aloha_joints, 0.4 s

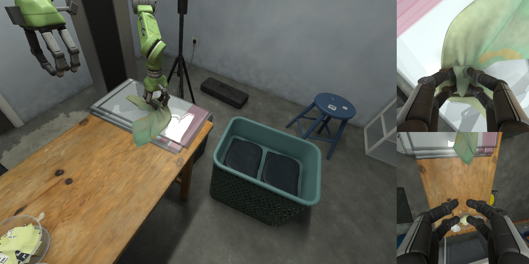R joints -16 14 45 66 124 143 95, 598 -49 1012, 24 7 -97, 69 70 22, 14, tips 18 -15 147, 18 14 146, -18 14 146, -18 -15 147. L joints 0 -21 42 63 32 -102 137, 419 196 715, 0 0 -100, 26 -97 0, 14, tips 18 14 147, 18 -16 147, -18 -14 147, -18 14 147. Torso joints 746. Camera 1119 123 1304, -63 26 -73, 28 96 10
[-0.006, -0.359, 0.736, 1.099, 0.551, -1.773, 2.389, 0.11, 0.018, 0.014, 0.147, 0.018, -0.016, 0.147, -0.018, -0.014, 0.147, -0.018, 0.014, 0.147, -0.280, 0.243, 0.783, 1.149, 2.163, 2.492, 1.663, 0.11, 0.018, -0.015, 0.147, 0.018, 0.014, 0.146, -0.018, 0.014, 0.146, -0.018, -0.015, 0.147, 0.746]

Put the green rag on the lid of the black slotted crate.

[0.011, -0.405, 0.840, 1.154, 0.625, -1.928, 2.447, 0.00, 0.018, 0.006, 0.146, 0.018, -0.006, 0.147, -0.018, -0.005, 0.147, -0.018, 0.005, 0.147, -0.280, 0.243, 0.784, 1.149, 2.163, 2.493, 1.663, 0.11, 0.018, -0.015, 0.146, 0.018, 0.015, 0.146, -0.018, 0.015, 0.146, -0.018, -0.015, 0.146, 0.746]
